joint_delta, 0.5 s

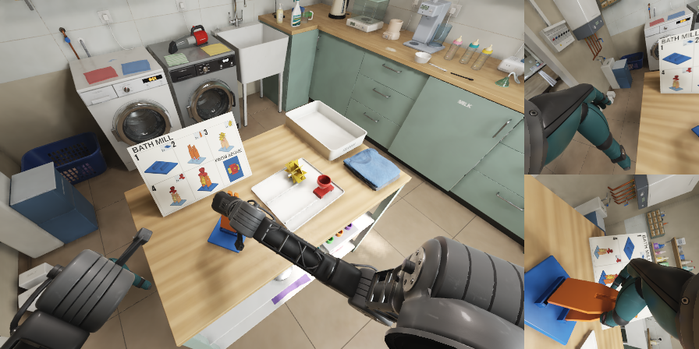R joints -4 14 0 114 -15 -63 -13, 524 -382 152, 18 -58 -79, 98 17 10, 31, tips 14 14 125, 15 75 126, 6 44 67, -10 42 59. L joints 80 19 -82 104 45 -92 96, 527 -45 327, 1 -15 -99, -98 -20 2, 96, tips 15 12 123, 21 -106 124, 4 -106 125, -13 -107 122. Torso joints 580. Base. Camera 201 -66 821, 34 -56 -76, -85 -53 0

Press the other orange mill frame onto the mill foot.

R490507507495502513500485t501505499i500494499m500500501r500500500 B500500500
